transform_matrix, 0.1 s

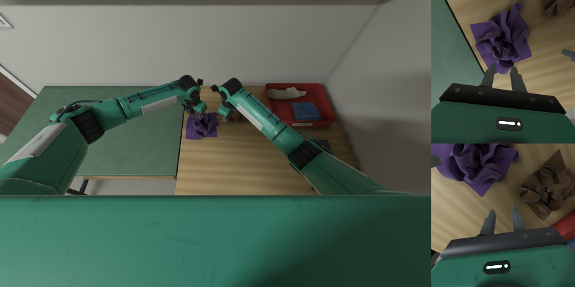R 669 -58 137, 15 1 -99, 83 -54 12, 33. L 668 93 149, 15 -5 -99, -52 -85 -4, 33. Base. Head 0 60. Camera 124 0 814, 50 0 -87, 0 -100 0
right matrix: 0.534 0.831 0.154 0.669 0.840 -0.542 0.012 -0.058 0.093 0.123 -0.988 0.137; gripper: 0.033
left matrix: 0.841 -0.519 0.151 0.668 -0.519 -0.854 -0.046 0.093 0.153 -0.040 -0.987 0.149; gripper: 0.033
base: 0.000 0.000 0.000
head: -0.001 1.046

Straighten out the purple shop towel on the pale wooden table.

right matrix: 0.654 0.744 0.136 0.661 0.751 -0.660 -0.001 -0.043 0.089 0.103 -0.991 0.128
left matrix: 0.892 -0.436 0.119 0.662 -0.434 -0.900 -0.045 0.113 0.127 -0.011 -0.992 0.142
head: 0.001 1.046
